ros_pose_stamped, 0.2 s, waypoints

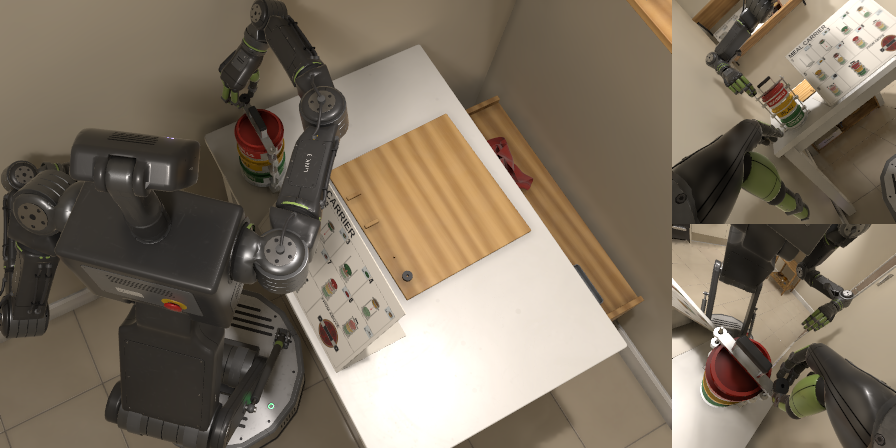R 497 7 242, 3 -2 -100, -84 54 -3, 17, tips 15 33 125, 23 66 124, 4 64 123, -10 40 66, -21 39 59. L 234 252 143, 21 -31 -93, -55 75 -37, 96, tips 15 12 123, 21 -106 124, 4 -106 125, -13 -107 122, -28 -104 102. Base. Camera -356 -372 1650, 39 6 -92, 24 -97 4
right_pose: {position: {x: 0.4971, y: 0.0072, z: 0.2416}, orientation: {x: -0.479, y: 0.878, z: -0.013, w: 0.007}}
right_gripper: {position: 0.0171}
right_thumb: {thumb_x: 0.0148, thumb_y: 0.0328, thumb_z: 0.1247}
right_index: {index_x: 0.0230, index_y: 0.0657, index_z: 0.1239}
right_middle: {middle_x: 0.0037, middle_y: 0.0642, middle_z: 0.1228}
right_ring: {ring_x: -0.0099, ring_y: 0.0400, ring_z: 0.0657}
right_little: {little_x: -0.0209, little_y: 0.0393, little_z: 0.0594}
left_pose: {position: {x: 0.2336, y: 0.2524, z: 0.1435}, orientation: {x: -0.303, y: 0.934, z: -0.183, w: 0.055}}
left_gripper: {position: 0.0960}
left_thumb: {thumb_x: 0.0151, thumb_y: 0.0120, thumb_z: 0.1231}
left_index: {index_x: 0.0211, index_y: -0.1057, index_z: 0.1242}
left_middle: {middle_x: 0.0040, middle_y: -0.1062, middle_z: 0.1253}
left_ring: {ring_x: -0.0125, ring_y: -0.1069, ring_z: 0.1215}
left_little: {little_x: -0.0281, little_y: -0.1044, little_z: 0.1022}
base: {forward: 0.0000, left: 0.0000, turn_left: 0.000}

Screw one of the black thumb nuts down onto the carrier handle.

right_pose: {position: {x: 0.4968, y: 0.0076, z: 0.2383}, orientation: {x: -0.476, y: 0.880, z: -0.012, w: 0.010}}
right_gripper: {position: 0.0019}
right_thumb: {thumb_x: 0.0163, thumb_y: 0.0507, thumb_z: 0.1192}
right_index: {index_x: 0.0222, index_y: 0.0578, index_z: 0.1212}
right_middle: {middle_x: 0.0040, middle_y: 0.0569, middle_z: 0.1193}
right_ring: {ring_x: -0.0100, ring_y: 0.0401, ring_z: 0.0661}
right_little: {little_x: -0.0214, little_y: 0.0393, little_z: 0.0601}
base: {forward: -0.0002, left: 0.0001, turn_left: 0.000}
